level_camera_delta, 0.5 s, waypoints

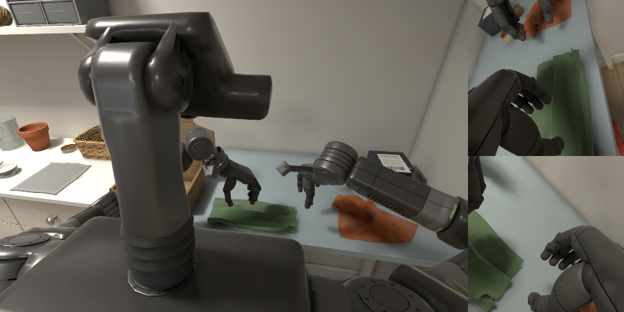R 183 471 572, 0 100 9, 1 -9 100, 48, tips 15 15 124, 21 79 125, 4 78 125, -13 79 122, -27 81 109. L 4 496 588, -1 100 -1, -98 -1 -19, 48, tips 15 -15 125, 21 -78 125, 4 -78 126, -13 -79 122, -28 -81 109. Base. Camera 567, -2 50 86, 100 4 0

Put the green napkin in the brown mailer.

R536475525509493500500t500500501i500500500m500500500r500500500l500500500 L530495504501558499501t500500500i500500500m500500501r500500500l500500500
